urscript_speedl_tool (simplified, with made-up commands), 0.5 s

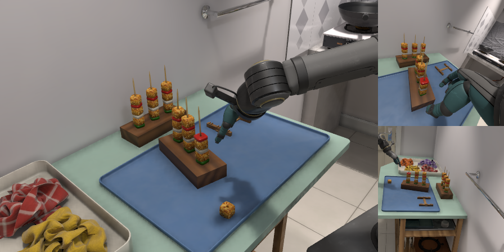R 54 398 641, -43 89 11, 28 2 96, 32, tips 13 8 104, 13 70 106, 6 37 62. Base. Camera 578, -2 51 86, 100 5 0

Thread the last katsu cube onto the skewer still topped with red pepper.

speedl(in_tool([-0.145, -0.115, 0.129, -0.33, 0.04, 0.61]), a=5)
rq_move(153)
set_thumb([0.000, 0.000, 0.000])
set_index([0.000, 0.000, 0.000])
set_middle([0.000, 0.000, 0.000])
set_base([0.000, 0.000, 0.000])
